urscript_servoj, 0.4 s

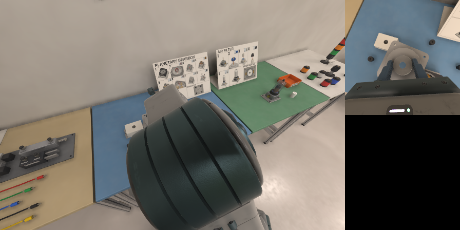R joints 76 -27 121 120 72 33 104, 328 454 174, 17 50 -85, 95 -31 0, 50. Torso joints 483. Base. Head 26 50. Camera -7 184 690, 58 28 -77, 44 -90 0
servoj([1.3196, -0.4643, 2.1128, 2.0882, 1.2531, 0.5770, 1.8166])
rq_move(140)
set_torso([0.483])
set_base([0.000, 0.000, 0.0000])
set_head([0.4517, 0.8728])

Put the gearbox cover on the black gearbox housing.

servoj([1.2099, -0.2007, 2.0036, 2.3089, 1.1008, 0.4922, 1.7001])
rq_move(164)
set_base([0.000, 0.000, 0.0001])
